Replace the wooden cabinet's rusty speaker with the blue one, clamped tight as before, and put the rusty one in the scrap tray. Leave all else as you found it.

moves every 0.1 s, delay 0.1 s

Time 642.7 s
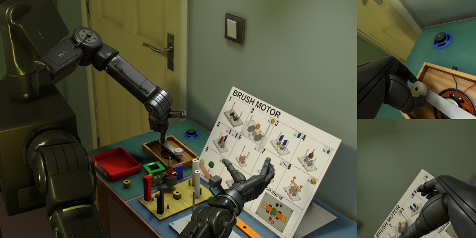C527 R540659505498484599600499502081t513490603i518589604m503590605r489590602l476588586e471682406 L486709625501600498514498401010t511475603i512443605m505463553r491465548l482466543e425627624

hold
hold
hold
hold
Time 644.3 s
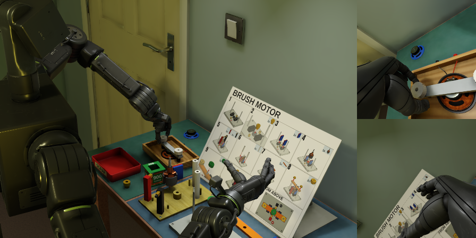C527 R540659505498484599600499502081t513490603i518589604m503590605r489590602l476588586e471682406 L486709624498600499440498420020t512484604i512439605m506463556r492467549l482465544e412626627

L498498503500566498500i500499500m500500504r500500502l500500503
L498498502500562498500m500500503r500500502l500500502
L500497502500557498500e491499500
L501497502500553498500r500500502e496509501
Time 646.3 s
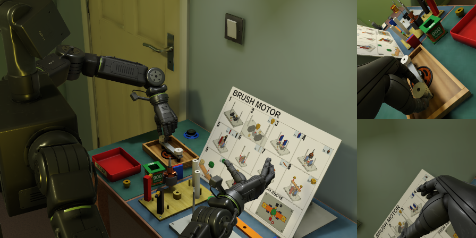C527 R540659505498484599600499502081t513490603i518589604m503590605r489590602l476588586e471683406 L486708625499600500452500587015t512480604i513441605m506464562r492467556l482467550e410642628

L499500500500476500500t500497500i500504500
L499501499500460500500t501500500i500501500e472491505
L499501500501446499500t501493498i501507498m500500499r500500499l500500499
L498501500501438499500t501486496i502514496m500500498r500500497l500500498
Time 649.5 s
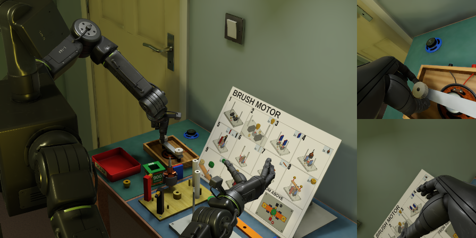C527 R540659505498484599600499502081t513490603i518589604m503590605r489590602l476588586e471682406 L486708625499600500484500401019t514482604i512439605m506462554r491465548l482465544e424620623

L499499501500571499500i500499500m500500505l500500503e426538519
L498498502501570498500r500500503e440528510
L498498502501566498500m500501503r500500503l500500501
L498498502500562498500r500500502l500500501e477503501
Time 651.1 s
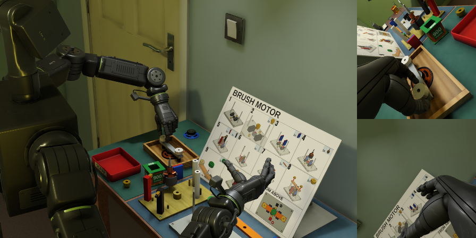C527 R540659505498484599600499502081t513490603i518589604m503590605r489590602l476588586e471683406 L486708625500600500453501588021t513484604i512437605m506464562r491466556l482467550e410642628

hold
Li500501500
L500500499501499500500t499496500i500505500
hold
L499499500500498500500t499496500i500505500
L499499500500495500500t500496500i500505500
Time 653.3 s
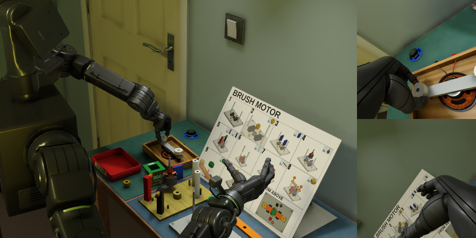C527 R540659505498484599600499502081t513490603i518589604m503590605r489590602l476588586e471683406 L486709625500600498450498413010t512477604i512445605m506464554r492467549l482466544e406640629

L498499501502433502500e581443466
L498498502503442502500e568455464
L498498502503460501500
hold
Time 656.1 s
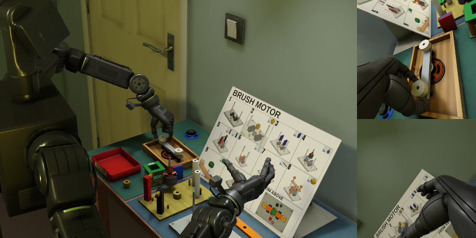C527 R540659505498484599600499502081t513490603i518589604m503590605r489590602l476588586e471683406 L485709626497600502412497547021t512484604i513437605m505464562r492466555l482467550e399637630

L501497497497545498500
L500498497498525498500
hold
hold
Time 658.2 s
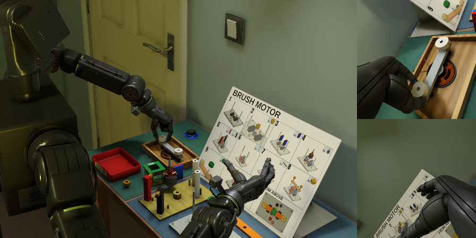C527 R540659505498484599600499502081t513490603i518589604m503590605r489590602l476588586e471683406 L485709625497600499401497488010t511476604i512444605m505463557r492466551l482467547e394636630

L502499500502431497500m500500498r500500498l500500498e533508498
L502500500502431498500
L502500499502432499500e559492492
Re500501500 L501501498501432500500t505482494i503517494m500499499r499499499l500499499e572467485
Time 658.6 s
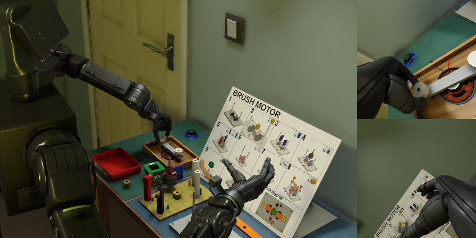C527 R540659505498484599600499502081t513490603i518589604m503590605r489590602l476588586e471683406 L485709625499600498435498424010t510478604i513446605m506464554r492467549l483467545e401639630

L500500499502432501500e583448474
L499499502503432502500e581443465
L500498503503442502500t507484496m500499499r500499499l500499499e566457465
L500497503503462501500
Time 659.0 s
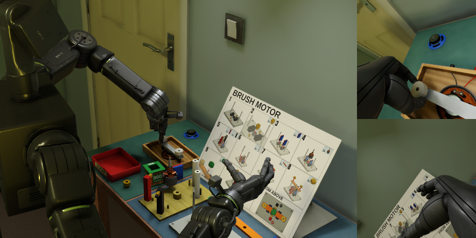C527 R540659505498484599600499502081t513490603i518589604m503590605r489590602l476588586e471683406 L485709624500600498503498400010t510476603i512444605m506463553r492466548l482466544e424627624

hold
Lt506482494r500499499
hold
hold
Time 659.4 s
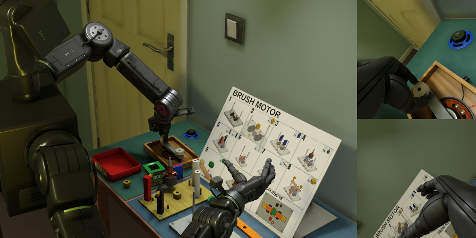C527 R540660505498484599600499502081t513490603i518589604m503590605r489590602l476588586e471683406 L486708625500600500535500406011t513478604i513446605m506462553r492465547l482465543e434621618

Lt502487497i502511497r500499500
Lt500493499i501506499
L500498501t500498500i500502500
L501497501t500500499i500500499r500501500
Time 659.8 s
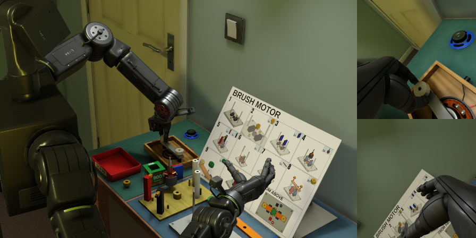C527 R540659505498484599600499502081t513490603i518589604m503590605r489590602l476588586e471683406 L486708625500600500535500406012t514478604i513445605m506462553r492464547l482465543e434621618

L501498500500503500500t500500499i500500499
L500498500500508500500t500501500i500499500
L500499500500522500500t500502500i500498500e490492504
L499499500500537500500t500505500i500495500m500500501r500500501l500500501
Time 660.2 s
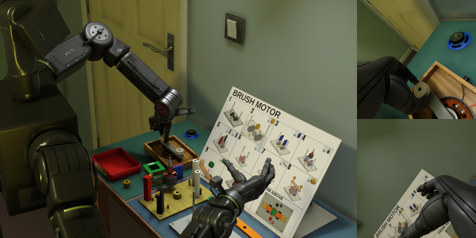C527 R540659505498484599600499502081t513490603i518589604m503590605r489590602l476588586e471683406 L486708625500600500531500405015t514480604i512443605m506462553r492465547l482465543e434621618

L499499499500553500500t499504500i500494500m500501505r500502502l501502502e463497518
L499500499499563500500i500496500r500501505l500501504e445515527
L499500499499568500500m500500505r500501503l500501503e431530530
L499500499500570499500m500500505r500500502e426539526
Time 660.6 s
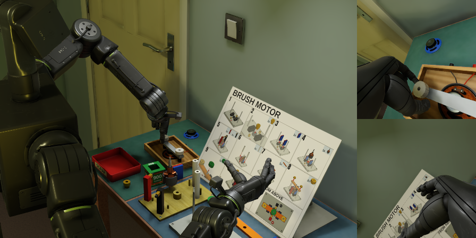C527 R540659505498484599600499502081t513490603i518589604m503590605r489590602l476588586e471683406 L486708625499600499475499403021t513484604i512437605m506463557r492466550l482467546e424620623

L499499501500570499500r500499503l500500503e427538519
L499498502500570498500m500501503e439530511
L499497502500566498500r500500503
L499498502500562498500
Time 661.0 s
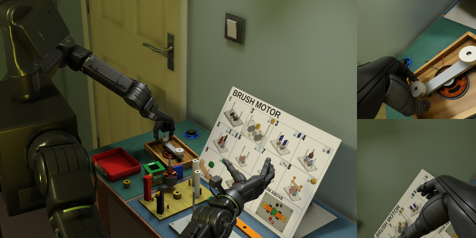C527 R540659505498484599600499502081t513490603i518589604m503590605r489590602l476588586e471683406 L486708625497600499414497449022t513484604i512437605m506463562r492465554l482467549e402631630

L500498502500556498500l501500501
L501498503500552497500e497508501
L502497503499552498500
L501498502499557498500
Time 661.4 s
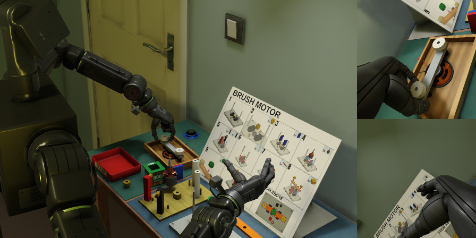C527 R540659505498484599600499502081t513490603i518589604m503590605r489590602l476588586e471683406 L486708625497600501400497509022t513484604i512437605m506464562r492466555l482467550e397632630

L501497499499564498500
L502497497498568498500
L502497496497564498500
L501498497497545498500
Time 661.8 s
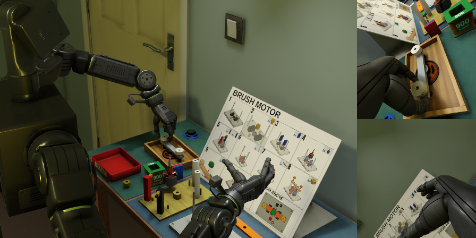C527 R540659505498484599600499502081t513490603i518589604m503590605r489590602l476588586e471683406 L486708626498600502428497570022t513484604i512437605m506464562r492466555l483467550e402639630

L500498498498525498500
hold
hold
hold
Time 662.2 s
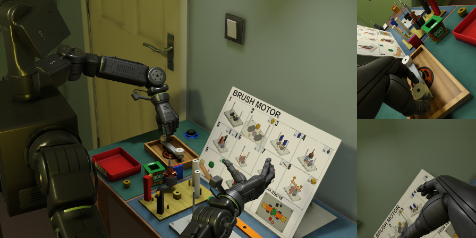C527 R540659505498484599600499502081t513490603i518589604m503590605r489590602l476588586e471683406 L487708625500600499452501588022t513484604i512437605m506464562r492466555l483467550e410642628

hold
L500500500t499496500i500504500
L500500500501499500500
L500499499501498500500t500496500i500504500
L499499499501495500500t500497500i500504500
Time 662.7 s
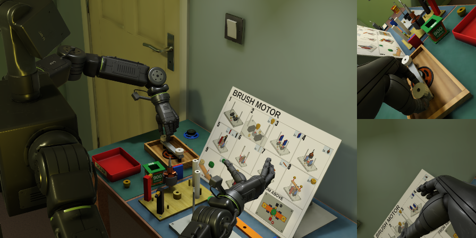C527 R540659505498484599600499502081t513490603i518589604m503590605r489590602l476588586e471683406 L487708625500600500452500588017t512481604i513440605m506464562r492466555l483467550e411642628

L499499499500490500500t500497500i500504500
L499500500500476500500t500497500i500504500
L498501500500460500500t500499500i500502500e470491505
L498501500501446500500t501492498i501509497m500500499r500500499l500500499
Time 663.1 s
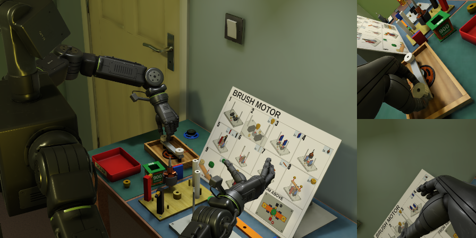C527 R540659505498484599600499502081t513490603i518589604m503590605r489590602l476588586e471683406 L487708625499600500439499579013t512479604i513443605m506464562r492466555l483467550e408642629

L497501500501439500500t502485496i503516495m500500497r500500497l500500498
L497500499500439499500t502483495i503518494
L498500497499442498500t502483495i503518494m500500497l500500498
Re501501500 L498500497499443497500m500500497r499500498l500500498e486501500
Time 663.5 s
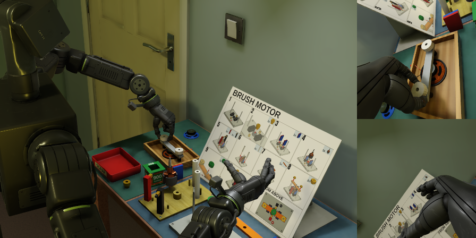C527 R540659505498484599600499502081t513490603i518589604m503590605r489590602l476588586e470683406 L486709626497600501404497526010t512476604i514444605m506464559r492466552l482467548e398637630

L498500497500440498500t503484495r499500498
L499499499501436498500t505484495m500500497r500500498l500500498
L500499500502433498500
L500499500502431497500t506485495m500500497r500499498l500499498e532507498
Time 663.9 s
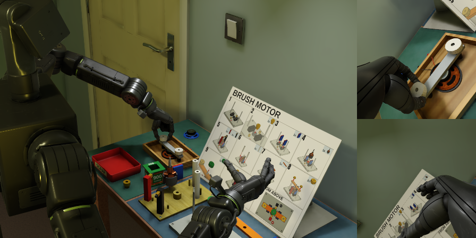C527 R540659505498484599600499502081t513490603i518589604m503590605r489590602l476588586e471683406 L486709625497600499408497462009t510476603i514444605m506464556r492466550l482467546e395637630

L500499500502431498500
L500500499502432499500e556494492
Re500499500 L500501498501432500500t505484495i501518494m500499499r500499498l500499498e571468485
L499500498502432501500e582448474
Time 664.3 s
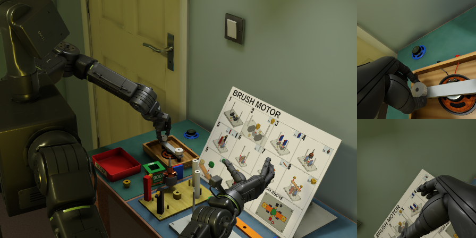C527 R540659505498484599600499502081t513490603i518589604m503590605r489590602l476588586e471683406 L486709625500600498458498409010t511476603i514444605m506464554r492465549l482466544e406639629

L497499500503432502500e581442465
L497497502503442502500e565456465
L498497502503462501500t503487496r500499500
hold
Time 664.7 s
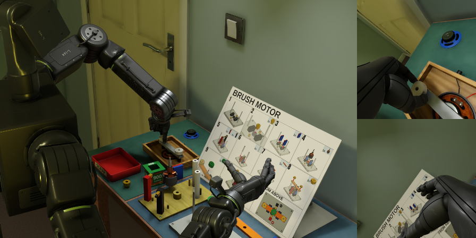C527 R540660505498484599600500501081t513490603i518589604m503590605r489590602l476588586e470683406 L486709625500600499526499403010t514475603i512443605m506463553r492465547l482465542e429624621

hold
L498499501
Lt501484495
hold
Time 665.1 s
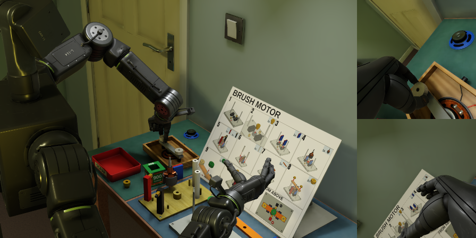C527 R540659505498484599600499502081t513490603i518589604m503590605r489590602l476588586e471683406 L486708625500600500535500407011t514477604i513445605m506463553r492464547l482465542e434621618

hold
hold
L498499501
hold
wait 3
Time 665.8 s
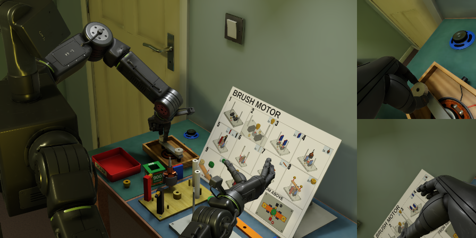C527 R540659505498484599600499502081t513490603i518589604m503590605r489590602l476588586e471683406 L485708625500600500535500407011t514477604i513445605m506463553r492464547l482465542e434621618

L499498500t500491498i502509498
L499497500t501500500i500501500
L499497500500503500500t500501500i500499500
L499497500500508500500t500501500i500499500
L499498500500522500500t500501500i500498500e490492504
L499499500500537500500t500502500i500497500
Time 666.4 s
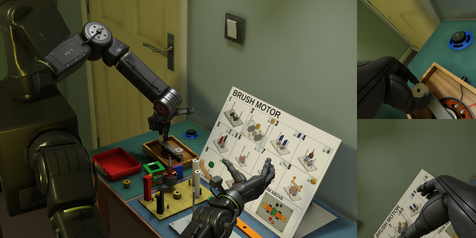C527 R540659505498484599600499502081t513490603i518589604m503590605r489590602l476588586e471683406 L485708625500600500531500405014t514480604i513443605m506463553r492464547l482465542e433621618

L499500500500553500500t499505500i500495500m500501503r500502502l500501503e463498518
L499500499499563500500m500500505r500503503l500501502e444516527
L499500499499568500500i500497500m500500506r500500504l501502505e430531530
L499499499500570499500t499501500m500500505r500500504l500501502e424539526
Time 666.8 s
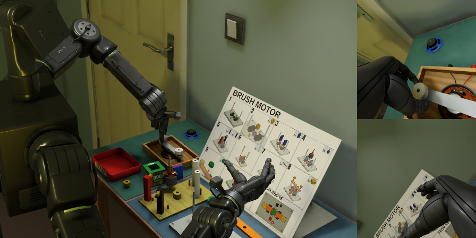C527 R540659505498484599600499502081t513490603i518589604m503590605r489590602l476588586e471683406 L486708625499600499475499403021t514484604i513438605m506463557r492466549l481466545e423620623

L498499501500571499500m499500504e427538518
L498498502501570498500l500500501e440529510
L498498503500566498500m500500502r500500502
L499498502500561498500
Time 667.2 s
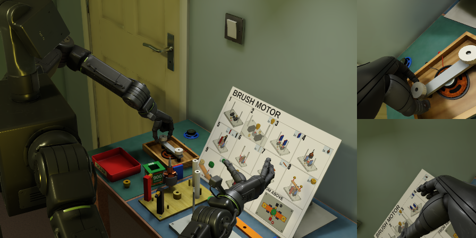C527 R540659505498484599600499502081t513490603i518589604m503590605r489590602l476588586e471683406 L485708625497600499414498449022t513484604i513437605m505463561r492466553l482467547e401631630

L500498502500556498500l500500501e491499500
L501497502500553498500r500500502l500500501e496509501
L501497502499553498500l501500502
L501498501499557498500
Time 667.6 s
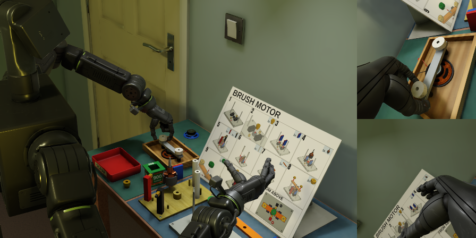C527 R540659505498484599600499502081t513490603i518589604m503590605r489590602l476588586e471683406 L485708625497600501400497502022t513484604i513437605m505463562r492466555l482467548e396632630

L501498500498563498500
L502498498498568498500
L502497497497564498500
L501497497498545498500
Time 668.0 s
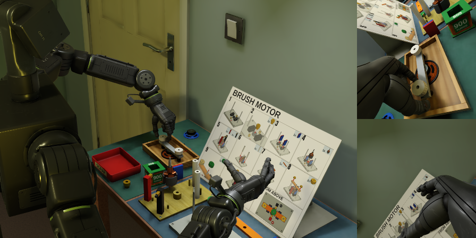C527 R540659505498484599600499502081t513490603i518589604m503590605r489590602l476588586e471683406 L485708626498600502428497570022t513484604i513437605m505463562r492466556l483467550e401639630

L500497497498525498500
hold
L499499499500503500500
L499500500
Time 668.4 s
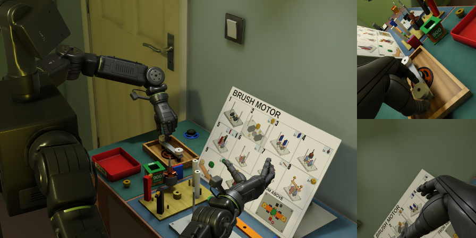C527 R540659505498484599600499502081t513490603i518589604m503590605r489590602l476588586e471683406 L486708625500600500453501588022t513484604i513437605m505463562r492466556l483467550e409642628

Li500501500
Lt500496500i500505500
L499499499
L499499499500499500500t500496500i500505500
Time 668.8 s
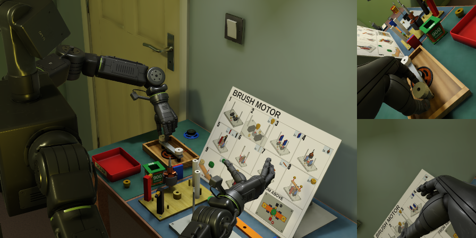C527 R540659505498484599600499502081t513490603i518589604m503590605r489590602l476588586e471683406 L486708626500600500453500588019t513483604i513440605m505463562r492466556l483467550e410642628

Lt500496500i500505500
L499499499500496500500
L499500499500493500500t499497500i500500499
L499500500501480500500t499500500i500503499
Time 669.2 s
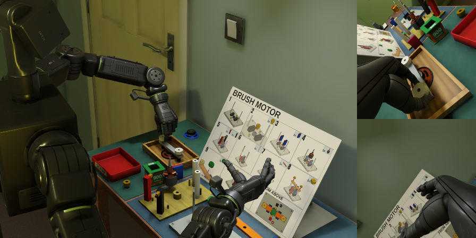C527 R540659505498484599600499502081t513490603i518589604m503590605r489590602l476588586e471683406 L486708625499600500451500587013t513479604i513443606m506463562r492466556l483467550e409642628

L499501500501464500500t500493498i501511497m500500499r500500499l500500499e472492504
L499501500501449499500t502486496i502517495m500500497r500500497l500500498
L498501500501440499500t502482495i503520494
L498501500500439499500m500500497l500500498e472481503
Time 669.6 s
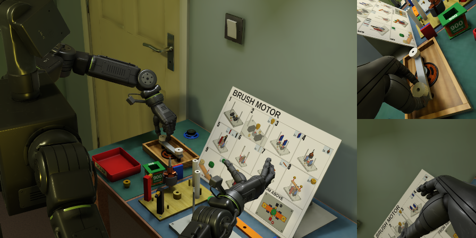C527 R540659505498484599600499502081t513490603i518589604m503590605r489590602l476588586e470682406 L486708626498600501421498561011t513477604i512444605m506463560r492466554l482467548e402640629

L498501499499441498500t502484495m500500497r500500498l500500498
Re502500500 L498501498499443498500r500500498e486498500
L498501498499441498500m500500497r500500498l500500498
L499501499500437498500
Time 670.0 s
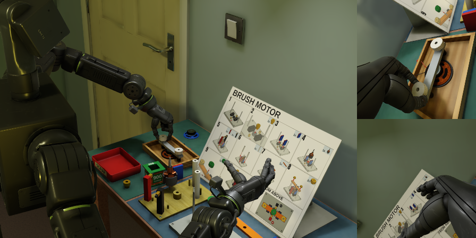C527 R540660505498484599600499502081t513490603i518589604m503590605r489590602l476588586e470682406 L485708625498600500400498501010t512476604i512444605m506463557r492466552l482467546e395635630

L500500500501434498500m500500498r499500498l500499498
L500500500502432498500m500500498r499500498e531510498
L500500500502432498500
L500501500502432499500i504520493m500499498r500499498l500499499e551501494
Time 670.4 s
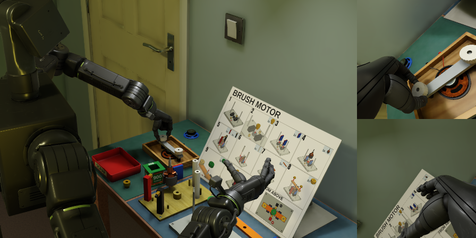C527 R540659505498484599600499502081t513490603i518589604m503590605r489590602l476588586e471682406 L485708625499600499424498435010t512476604i512444605m506463554r491466549l482466544e397639630

Re501500500 L500502498501433500500e566477488
L500501498501434501500e578453479
L499500500502434501500e581441469
L498499502503437502500t507485496i501520493r500499499e573450464
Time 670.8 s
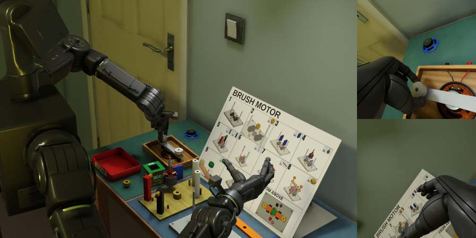C527 R540659506498484599600499502081t513490603i518589604m503590605r489590602l476588586e471682406 L486709625501600497487497401010t509475603i515444605m506462553r492465548l482465543e415634627

L498498502503454501500
Le529486482
L499499501501489500500
hold
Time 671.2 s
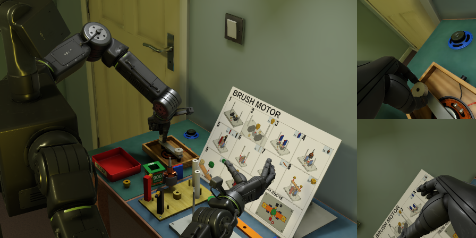C527 R540660505498484599600500502081t513490603i518589604m503590605r489590602l476588586e471682406 L485708625500600500533500405011t512477604i514445605m506462553r492464547l482465543e432622619

Lt505482495i502518494
L500500500t504483495i502517495
Lt502492498i501508498
L500498500t499500500i501500500
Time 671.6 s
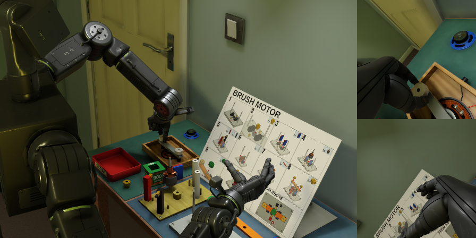C527 R540659505498484599600499502081t513490603i518589604m503590605r489590602l476588586e471682406 L485708625500600500536500407011t514477604i513445605m506462553r492464547l482465543e434621618

L499498500500502501500t499501500i501499500
L499498500500505501500t500502500i501499500
L499499500500516500500t500502500i500499500
L499499500500531500500t500503500i500497500e484491507
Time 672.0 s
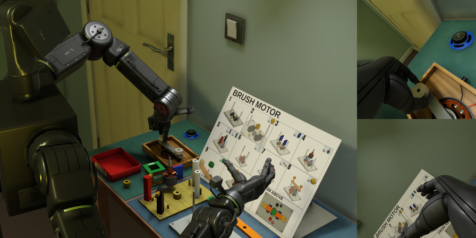C527 R540659505498484599600499502081t513490603i518589604m503590605r489590602l476588586e471682406 L485708625499600500533500406015t513480604i514443606m506462553r492464547l482465543e433621618

L499499500500547500500t500505500i500495500m500501504r500501503l500501503e470493514
L498500500500559500500t500504500i500495500m500502506e453509523
L499500499499566500500i499497500m500501506r500503504l501502503e436526529
L499500499499570500500m500500505r500501505l501501503e426537528
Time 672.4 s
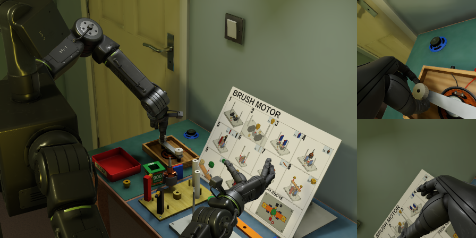C527 R540659505498484599600499502081t513490603i518589604m503590605r489590602l476588586e471682406 L486708625499600500492500400020t513484604i514438606m506463556r492465550l482466545e425619622

L499499500500571499500l501501503e423540522
L498498502501571498500m499500503e433533513
L498498503501568498500r500500502e449521506
L498498503500563498500m500500501l500500501
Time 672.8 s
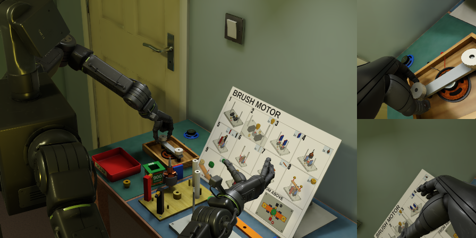C527 R540659505498484599600499502081t513490603i518589604m503590605r489590602l476588586e471682406 L485708625498600499418498443022t513485604i513437606m505464562r492466554l482467549e403630629

L499498502499558498500
L500497502499554498500e495504501
L502497502500552498500
L501498502499555498500e508522499
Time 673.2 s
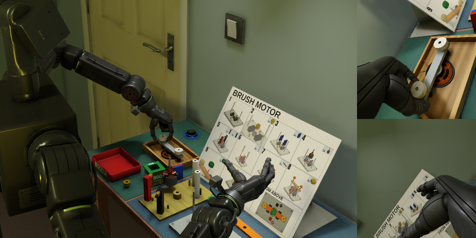C527 R540659505498484599600499502081t513490603i518589604m503590605r489590602l476588586e471682406 L485708625497600500400497504022t513485604i513437606m505464562r492466555l482467550e395632630

L501498500499561498500
L501498499498566498500
L502497497497568498500
L501497497497553498500e541512494
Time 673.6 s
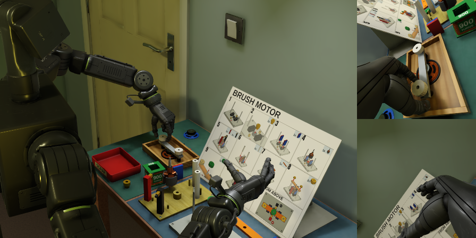C527 R540659505498484599600499502081t513490603i518589604m503590605r489590602l476588586e471683406 L485708626498600502423497564022t513485604i513437606m505464562r492466556l482467550e400639630

L501498497498533498500
L499498498
hold
hold
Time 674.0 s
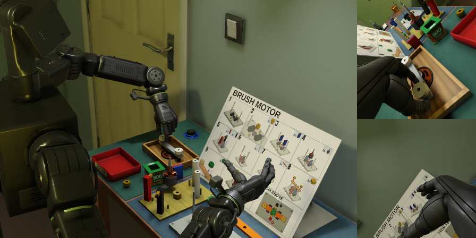C527 R540659505498484599600499502081t513490603i518589604m503590605r489590602l476588586e471683406 L486708625500600500452500588022t513485604i513437606m505464562r492466556l482467550e409642628

hold
L500500499t500496500i500505500
Lt500495500i500506500
L500499499500499500500i500506500
L499499499500498500500t500496500i500505500
